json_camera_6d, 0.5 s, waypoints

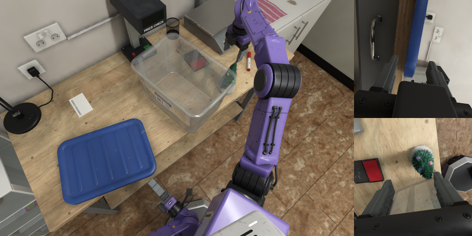R 247 -286 892, 3 42 91, 57 74 -36, 72. L -101 279 857, -71 -63 31, 0 -44 -90, 54. Camera 905, 0 -44 -90
{"right": {"position": [0.247, -0.286, 0.892], "rotation": [0.823, -0.523, 0.222, 0.567, 0.740, -0.362], "gripper": 0.072}, "left": {"position": [-0.101, 0.279, 0.857], "rotation": [-0.707, 0.634, -0.314, 0.000, -0.444, -0.896], "gripper": 0.054}}

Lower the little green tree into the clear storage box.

{"right": {"position": [0.260, -0.232, 0.941], "rotation": [0.774, -0.566, 0.285, 0.634, 0.693, -0.343], "gripper": 0.054}, "left": {"position": [-0.101, 0.279, 0.857], "rotation": [-0.707, 0.634, -0.314, 0.000, -0.444, -0.896], "gripper": 0.054}}
